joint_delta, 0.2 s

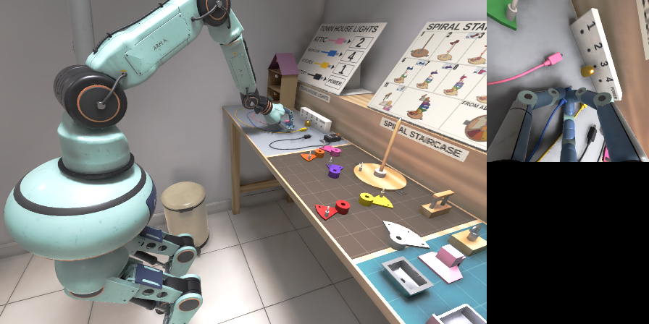R joints -27 44 98 37 -31 34, 631 263 18, 81 10 -58, 39 -82 41, 5, tips 0 -13 144, 4 2 140, -11 8 144. Torso joints 210. Base. Camera 131 -600 391, 27 82 -51, 95 -30 1

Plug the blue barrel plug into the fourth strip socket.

R499491503507505492495t500512494i493496495m514488490 B500500500
